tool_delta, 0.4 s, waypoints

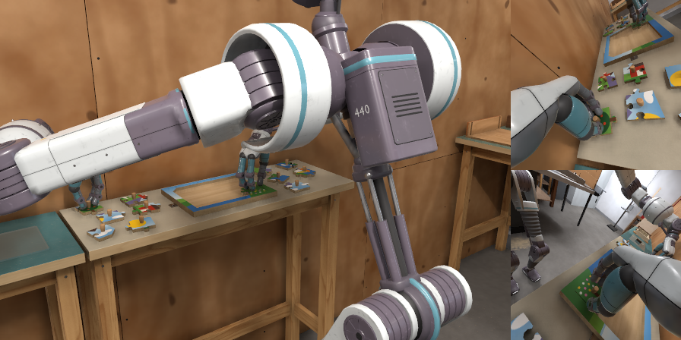R -8 510 1450, -2 100 -7, -60 -6 -80, 37, tips 21 27 153, 34 85 155, 9 85 154. L -508 520 1327, 2 100 3, -51 3 -86, 14, tips 21 -40 153, 34 -75 155, 9 -74 155. Base. Camera 552, 0 31 95, 100 1 0

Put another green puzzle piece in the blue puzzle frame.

R501492465500500502497t500503500i500500500m500500500 L500500501500500500486t500492500i500508500m500508500 B500500500
